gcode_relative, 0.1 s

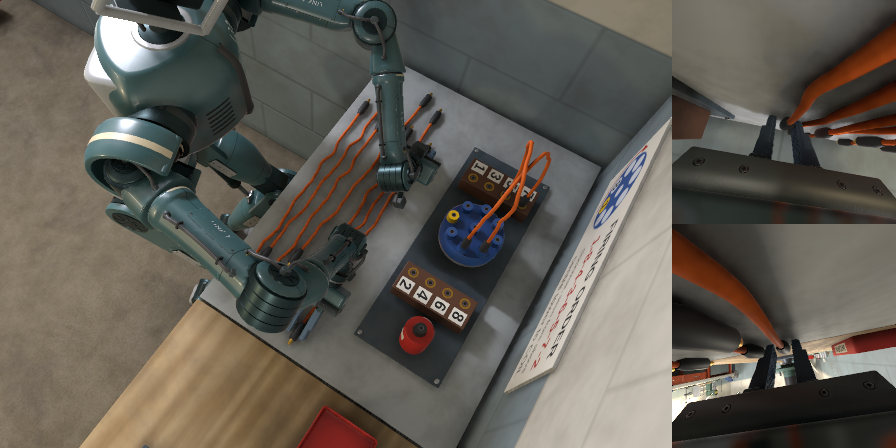R 335 -344 15, -30 -76 -58, 93 -36 -1, 22. L 522 133 15, 29 75 -59, -93 36 0, 22. Base. Camera 441 -619 1139, -7 42 -90, 98 22 3

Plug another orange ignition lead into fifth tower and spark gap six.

T1 G91 G1 X0.6 Y-0.5 Z-0.1 A0.0 B-0.1 C0.1 S0.4
T2 G91 G1 X0.0 Y0.0 Z0.0 A0.3 B0.3 C-0.1 S0.2
